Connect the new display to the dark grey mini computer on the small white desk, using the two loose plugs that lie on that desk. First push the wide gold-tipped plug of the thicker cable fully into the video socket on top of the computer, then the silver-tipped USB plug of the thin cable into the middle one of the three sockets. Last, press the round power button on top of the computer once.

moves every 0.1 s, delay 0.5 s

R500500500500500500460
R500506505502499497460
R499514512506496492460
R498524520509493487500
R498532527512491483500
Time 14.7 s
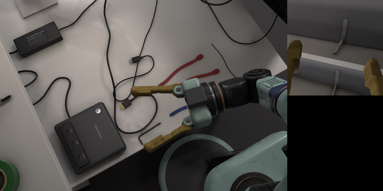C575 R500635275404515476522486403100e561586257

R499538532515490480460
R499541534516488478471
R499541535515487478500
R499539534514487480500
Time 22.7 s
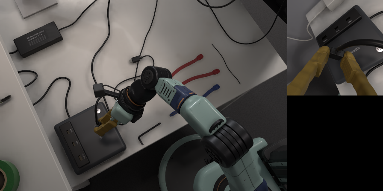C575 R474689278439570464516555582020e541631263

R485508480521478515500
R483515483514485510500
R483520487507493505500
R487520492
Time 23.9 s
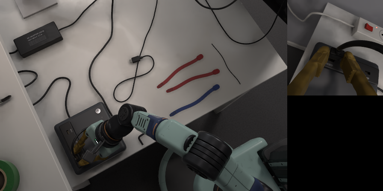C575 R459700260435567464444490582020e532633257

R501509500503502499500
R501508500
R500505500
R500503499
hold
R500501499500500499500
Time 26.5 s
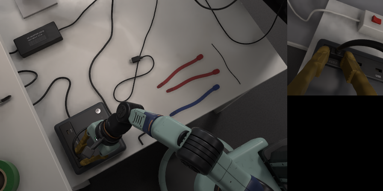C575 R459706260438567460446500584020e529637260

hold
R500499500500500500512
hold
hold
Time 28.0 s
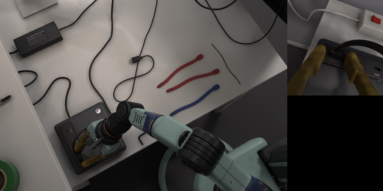C575 R460704261439568460446500584032e531636259

R508487505
hold
R500499500
R500500500
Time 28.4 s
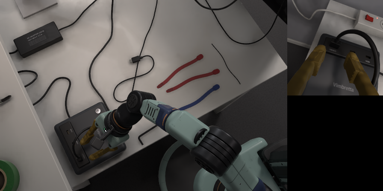C575 R467695265439568460446500584032e537631259

hold
R501500502499501500508
R504499509496506497500
R509497518491513494500
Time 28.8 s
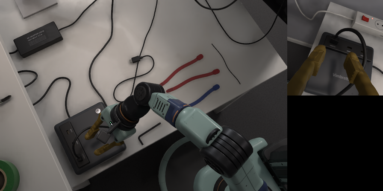C575 R471690268439568460446500584032e540629259

R514495527486521490500
R517495533483526488500
R517497533480529487500
R516501530479531487500
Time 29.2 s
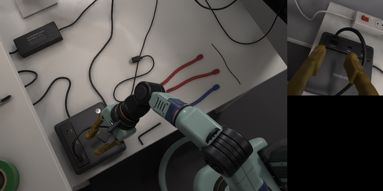C575 R471690268439568460447502585032e540629259

R514504526479532487500
R512506523479532488500
R510507521478532489500
R510508521478532490500
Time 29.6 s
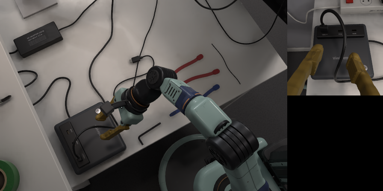C575 R477688280437569465478527594040e543629262

R511508521478532491500
R511507521478532491500
R510507520478532492500
R510508520477532493500
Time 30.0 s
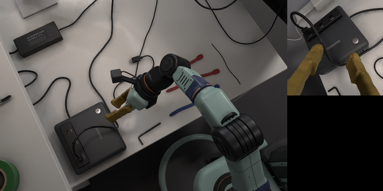C575 R483689291434570473527556579040e546630265

R511508521477532494500
R511507521477532494500
R510507521477533495500
R510507521477533496500
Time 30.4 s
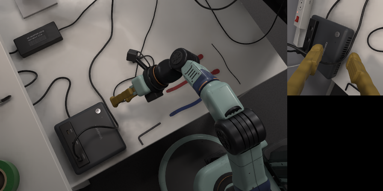C575 R488692300432571481563569535040e548631268

R511507521477532497500
R511507521477532498500
R511508522477533499500
R512509524477533499500
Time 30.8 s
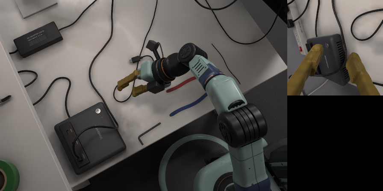C575 R493696309431572488572566478040e550633271

R515513529477531500500
R518516534478530501500
R518516534480527501500
R516514531484523501500
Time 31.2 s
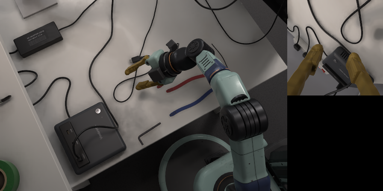C575 R497699318430571497551547428040e552636274

R513512525488518501500
R510509518491513501500
R505505510496508501500
R501501504499503500500
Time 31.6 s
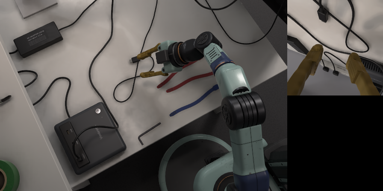C575 R504705330430571504511517402040e555642280

hold
R500500500
hold
R497502501500500500497
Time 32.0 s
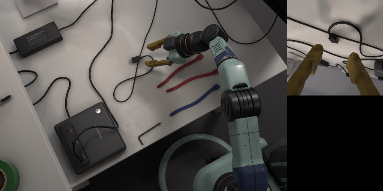C575 R510709339430571508488499401040e557653286

R492505501
R487509501500501499500
R484512502500501498500
R484514502500501498500
R485515502
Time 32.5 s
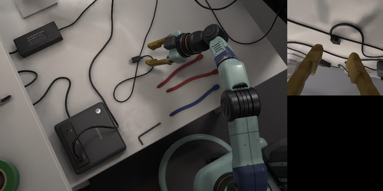C575 R510709340430571509486499401040e557653286

R487514502500501499500
R491512502
R494510501
R496508501
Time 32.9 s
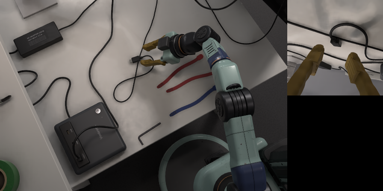C575 R505713341431572509486499401037e554657287

R497505501
R498504501501500500490
R498504501500500500490
R498504501500500500490
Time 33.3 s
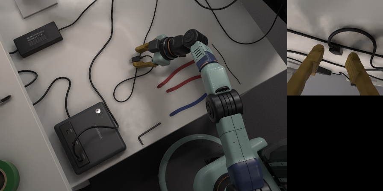C575 R499719341433573510485499401037e551664287

hold
R498504501500500499490
R499504501500500499490
R499504501500500500490
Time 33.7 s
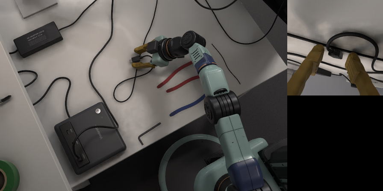C575 R499720341432573510485500401037e551666288

hold
hold
R499503502501500499491
R499503502501500499491
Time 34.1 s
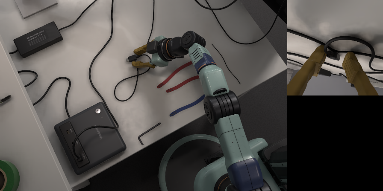C575 R498720341432573510485499401028e551667288

R499503502500500500491
hold
R500503501500500500493
R500503501501500499494
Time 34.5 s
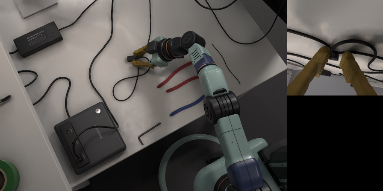C575 R498721341432573510485499401019e551667288

R499503501501500499495
hold
hold
hold
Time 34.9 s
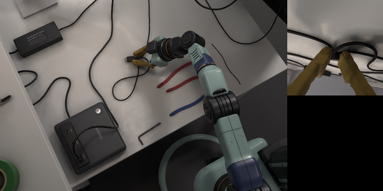C575 R498721341432573509485499401013e551667288

R500502500
hold
hold
R500500500500500500500
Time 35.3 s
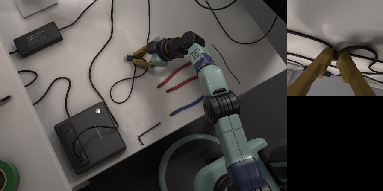C575 R498721341432573510485500401008e550666288

hold
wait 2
R500501500500500500525
hold
hold
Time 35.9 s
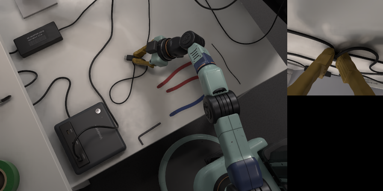C575 R498721342433573510485500401005e550666288

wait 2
R499502501
R499501501499501499500
R497499501499503498500
R493498502499504497500
R489498502499505495500
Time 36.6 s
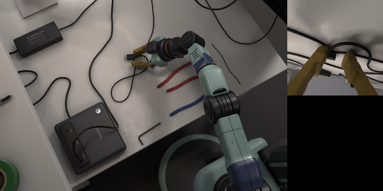C575 R498720341432573510485500401030e550666287

R489499502499505495500
R493499501
R498500500500501500500
hold
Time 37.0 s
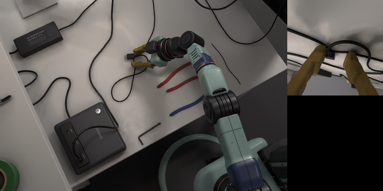C575 R498720342434574511483500401031e550665287

hold
hold
R500500500500500500515
hold
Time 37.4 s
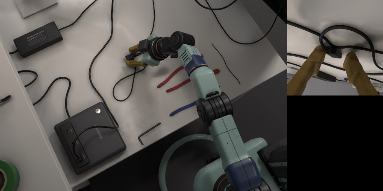C575 R494720342439578514477500403031e546667286

hold
hold
hold
hold
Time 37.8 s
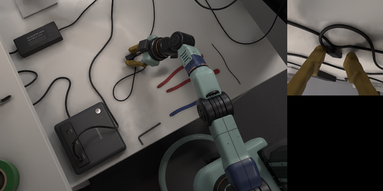C575 R494720342439578514477500403031e547666286

R499500500
R497500499500498503500
R495501498501496506500
R495503498502496507500
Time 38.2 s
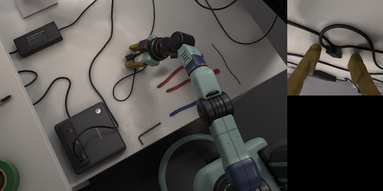C575 R494720342439578514477500403046e547666286

R497504498501496506500
R499503499501497504500
hold
hold
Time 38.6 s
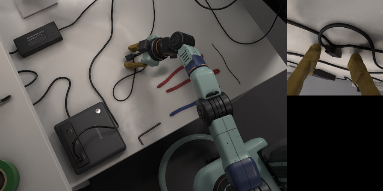C575 R493720342436576513479499402046e547667286

hold
R500501500500500500460
R500501500500500500460
R500501500500500500460
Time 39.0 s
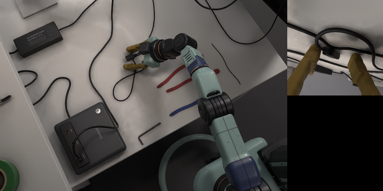C575 R492721341430570511484500401046e548669287

hold
R499501501500500499465
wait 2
R500500500
hold
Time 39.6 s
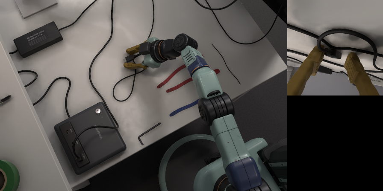C575 R492721341430570511484500401023e548669287

hold
hold
hold
R500500500500500500510
R500500500500500500505
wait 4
R501500500
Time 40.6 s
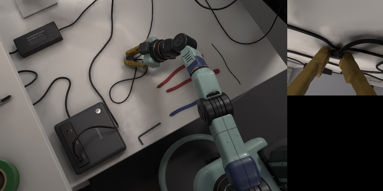C575 R492721342430571511484500401017e548670287

R503500499
R505500499
hold
hold
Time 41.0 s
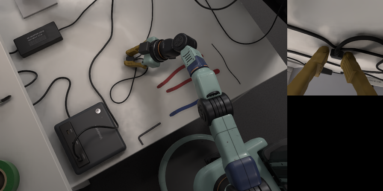C575 R492721342430571511484500401022e548670287

hold
R500500500500500500478
hold
hold
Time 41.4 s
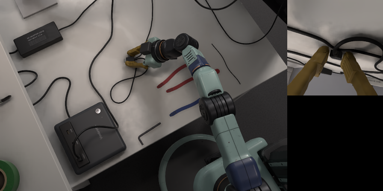C575 R493721341430571511484500401022e548668287

hold
hold
hold
hold
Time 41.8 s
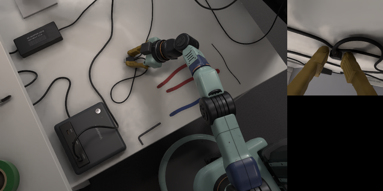C575 R493721341430571511484500401022e549668287

hold
R496490494503496499500
R493478488507491499500
R489468482511485497500
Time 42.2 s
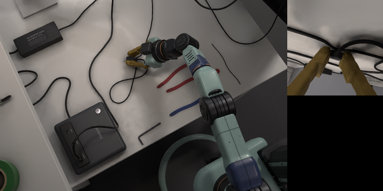C575 R493721341430571511484500401017e549668287

R487464478515479497500
R487470478520473496500
R489480480522469496500
R490486481523468497500
R490487482523467498500
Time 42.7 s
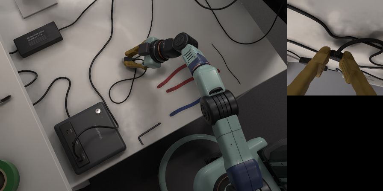C575 R491715338430571510492507401017e548661286

R490487482523467498500
R490487483523467498500
R490488483523467499500
R490488483522467500500
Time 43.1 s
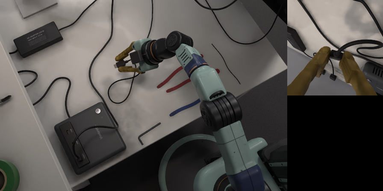C575 R486704330432573504532535412017e545650281

R490487482522467501500
R490487482522466501500
R490487483522466502500
R490488482521466502500
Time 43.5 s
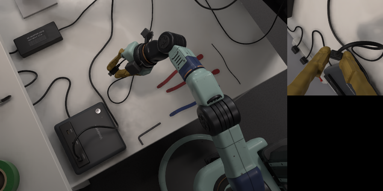C575 R481698322434575498567557454017e543647279

R490489481520466503500
R489492480520466504500
R487496478520466505500
R486499476520466506500
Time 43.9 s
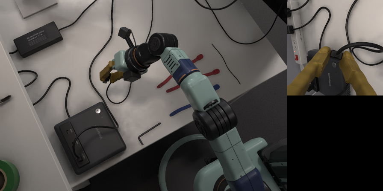C575 R477693315437577491576564511017e540645276

R485500474520466506500
R485501473520466506500
R485502474519465507500
R485502474518465508500
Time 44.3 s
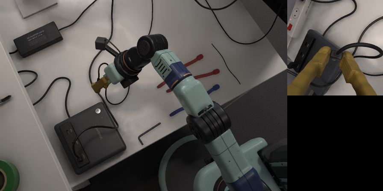C575 R472689307440578484554555564017e537646275

R485502474518466509500
R484503473518467509500
R484508468515471508500
R485514464511478507500
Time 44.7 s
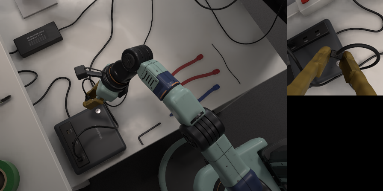C575 R466689296443579478509533594017e533645271

R488517466506488504500
R492518471
R496518481
R498516491500500500500
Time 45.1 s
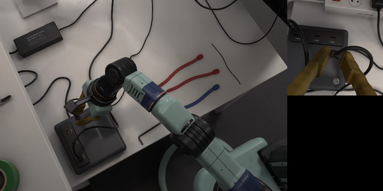C575 R459691284447580471459505591017e529646268

R499509497
R500503499
hold
hold
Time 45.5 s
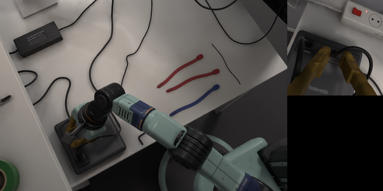C575 R454698271448579469445497584017e526642261

hold
R499504500501499500500
R499508499502498501500
R499508499
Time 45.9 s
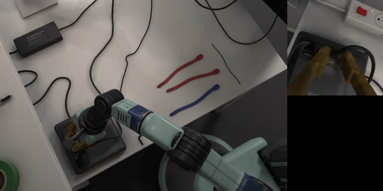C575 R454701270448579469445497584017e526642260

R500505500
R500503499
hold
R500502499500500499500
R500502499498500498500
